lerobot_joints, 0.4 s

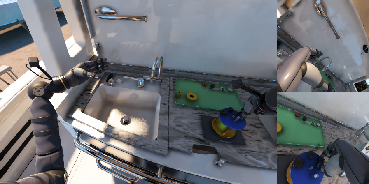R joints 107 78 -112 127 52 -82 90, 466 -374 118, 0 0 -100, 81 -59 0, 8, tips 14 31 124, 17 62 125, 7 45 63, -10 42 56, -22 41 51. L joints 15 14 21 118 80 -70 55, 519 204 256, 14 -99 7, -99 -13 7, 96, tips 15 12 123, 21 -106 124, 4 -106 125, -13 -107 122, -28 -104 102. Torso joints 730. Base. Camera 130 10 542, 69 9 -72, 12 -99 0
{"right_j1.pos": 106.6, "right_j2.pos": 78.1, "right_j3.pos": -111.6, "right_j4.pos": 127.5, "right_j5.pos": 52.3, "right_j6.pos": -81.6, "right_j7.pos": 89.7, "right_grip.pos": 8, "right_thumb_x.pos": 13.8, "right_thumb_y.pos": 31.3, "right_thumb_z.pos": 124.0, "right_index_x.pos": 16.6, "right_index_y.pos": 62.4, "right_index_z.pos": 125.0, "right_middle_x.pos": 6.7, "right_middle_y.pos": 45.3, "right_middle_z.pos": 63.1, "right_ring_x.pos": -10.3, "right_ring_y.pos": 41.7, "right_ring_z.pos": 56.3, "right_little_x.pos": -21.9, "right_little_y.pos": 41.4, "right_little_z.pos": 51.2, "left_j1.pos": 14.7, "left_j2.pos": 14.0, "left_j3.pos": 21.1, "left_j4.pos": 117.7, "left_j5.pos": 79.7, "left_j6.pos": -70.2, "left_j7.pos": 55.4, "left_grip.pos": 100, "left_thumb_x.pos": 15.0, "left_thumb_y.pos": 12.0, "left_thumb_z.pos": 123.1, "left_index_x.pos": 21.1, "left_index_y.pos": -105.6, "left_index_z.pos": 124.2, "left_middle_x.pos": 4.0, "left_middle_y.pos": -106.2, "left_middle_z.pos": 125.3, "left_ring_x.pos": -12.6, "left_ring_y.pos": -106.9, "left_ring_z.pos": 121.5, "left_little_x.pos": -28.1, "left_little_y.pos": -104.4, "left_little_z.pos": 102.2, "t1.pos": 730.1, "forward.pos": 0.0, "left.pos": 0.0, "turn_left.pos": 0.0}

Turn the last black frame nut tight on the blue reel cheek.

{"right_j1.pos": 105.0, "right_j2.pos": 66.7, "right_j3.pos": -110.8, "right_j4.pos": 121.9, "right_j5.pos": 59.4, "right_j6.pos": -99.8, "right_j7.pos": 119.4, "right_grip.pos": 0, "right_thumb_x.pos": 19.1, "right_thumb_y.pos": 44.4, "right_thumb_z.pos": 119.9, "right_index_x.pos": 17.7, "right_index_y.pos": 50.8, "right_index_z.pos": 121.4, "right_middle_x.pos": 6.7, "right_middle_y.pos": 45.1, "right_middle_z.pos": 63.2, "right_ring_x.pos": -10.2, "right_ring_y.pos": 43.7, "right_ring_z.pos": 55.3, "right_little_x.pos": -21.4, "right_little_y.pos": 41.0, "right_little_z.pos": 51.4, "left_j1.pos": 14.8, "left_j2.pos": 14.0, "left_j3.pos": 21.1, "left_j4.pos": 117.4, "left_j5.pos": 79.8, "left_j6.pos": -70.2, "left_j7.pos": 55.2, "left_grip.pos": 100, "left_thumb_x.pos": 15.0, "left_thumb_y.pos": 12.0, "left_thumb_z.pos": 123.1, "left_index_x.pos": 21.1, "left_index_y.pos": -105.6, "left_index_z.pos": 124.2, "left_middle_x.pos": 4.0, "left_middle_y.pos": -106.2, "left_middle_z.pos": 125.3, "left_ring_x.pos": -12.6, "left_ring_y.pos": -106.9, "left_ring_z.pos": 121.5, "left_little_x.pos": -28.2, "left_little_y.pos": -104.4, "left_little_z.pos": 102.2, "t1.pos": 730.4, "forward.pos": -0.1, "left.pos": 0.0, "turn_left.pos": 0.0}
